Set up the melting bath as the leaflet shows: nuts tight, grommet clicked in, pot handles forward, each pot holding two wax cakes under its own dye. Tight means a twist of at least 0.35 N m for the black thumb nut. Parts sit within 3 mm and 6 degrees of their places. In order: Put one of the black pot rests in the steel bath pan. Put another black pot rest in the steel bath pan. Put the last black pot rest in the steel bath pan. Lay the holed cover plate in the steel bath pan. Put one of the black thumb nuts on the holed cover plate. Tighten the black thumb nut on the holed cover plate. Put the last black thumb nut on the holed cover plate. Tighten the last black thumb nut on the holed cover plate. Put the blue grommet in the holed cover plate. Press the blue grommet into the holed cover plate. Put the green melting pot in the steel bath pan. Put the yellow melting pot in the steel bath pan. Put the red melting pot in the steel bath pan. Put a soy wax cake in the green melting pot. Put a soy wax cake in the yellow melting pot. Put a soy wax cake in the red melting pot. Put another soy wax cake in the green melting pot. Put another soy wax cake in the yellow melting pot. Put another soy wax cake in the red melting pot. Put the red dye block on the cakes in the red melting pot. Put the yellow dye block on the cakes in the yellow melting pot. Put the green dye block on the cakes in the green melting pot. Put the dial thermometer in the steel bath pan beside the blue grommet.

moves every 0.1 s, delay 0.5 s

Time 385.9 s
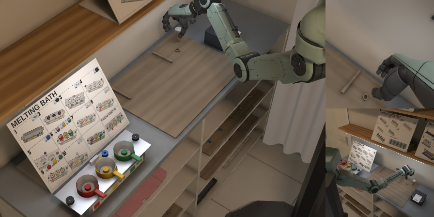C547 R512827681487599508421485559046t519523649i531589650m508589650r487549580e578796585

hold
hold
hold
hold
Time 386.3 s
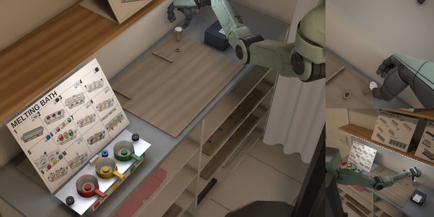C547 R517827695486599510422483560046t519523649i531589650m508589650r487549580e579785595

hold
R499511500
R499523500
R499525500
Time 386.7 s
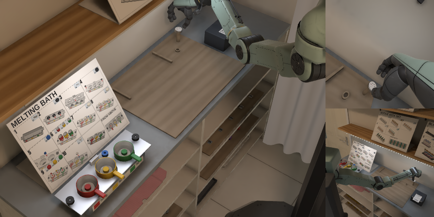C547 R517827696486598511422483560046t519523649i531589650m508589650r487549580e579786594

R500519500
R500510500
hold
hold
hold
